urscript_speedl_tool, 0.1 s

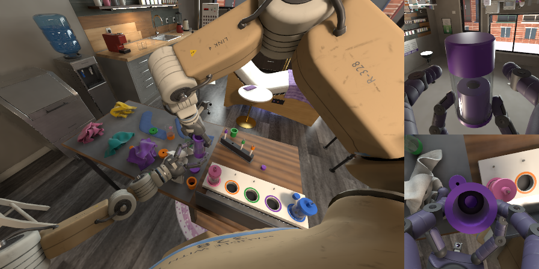R -7 384 347, 18 95 25, 80 0 -59, 43, tips 0 -30 145, 0 30 146. L -11 434 345, 74 0 68, -68 0 74, 69, tips 0 43 146, 0 -42 147. Base. Head -22 46. Camera 1513, 1 71 70, 100 -1 0

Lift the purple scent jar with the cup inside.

speedl(in_tool([0.000, 0.000, 0.000, 0.00, 0.00, 0.00]), a=5) # right
rq_move(198) # right
set_thumb([0.000, 0.000, 0.000]) # right
set_index([0.000, 0.000, 0.000]) # right
speedl(in_tool([-0.009, 0.004, 0.007, 0.00, 0.00, 0.00]), a=5) # left
rq_move(124) # left
set_thumb([0.000, -0.036, 0.000]) # left
set_index([0.000, 0.054, 0.000]) # left
set_base([0.000, 0.000, 0.00])
set_head([0.00, 0.00])
